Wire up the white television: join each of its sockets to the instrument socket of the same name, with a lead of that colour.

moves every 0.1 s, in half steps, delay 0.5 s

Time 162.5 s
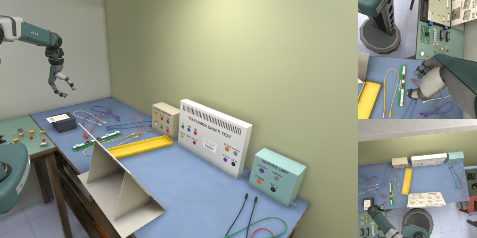C525 R363597519559579513421561489042t515518624i521575626m504575625e354523431

B500500546
B500500540
R503500500 B500500534
B500500528
B500500521
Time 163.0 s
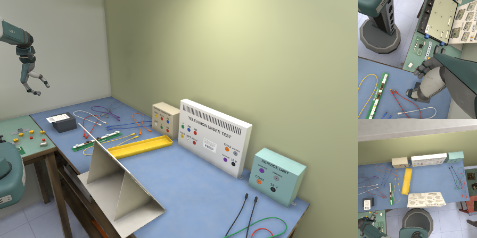C525 R332597520555579526426561471042t515518624i521575626m504575625e344523433

B500500514
R502500501 B500500507
B505500502
B517500500
B531500499
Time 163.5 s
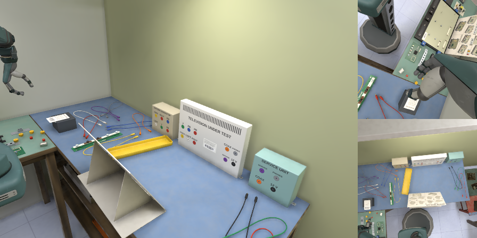C525 R316597518551579532430561462042t515518624i521575626m504575625e338523433

B539500499
B536500499
B522500499
hold
hold
